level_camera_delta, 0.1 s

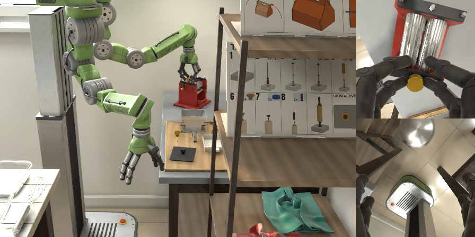R -115 782 1309, 0 100 0, -76 0 -65, 126, tips 18 -74 147, 18 74 147, -18 74 147, -18 -74 147. L 72 701 2176, 5 99 12, 94 -1 -35, 17, tips 18 20 143, 18 -14 143, -18 -19 146, -18 19 146. Base. Camera 869, 1 40 92, 100 -2 0

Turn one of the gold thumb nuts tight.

R500500500500500500500i500500500m500500500r500500500 L500500500500500500529t500511503i500483504m500490501r500510501 B500500500
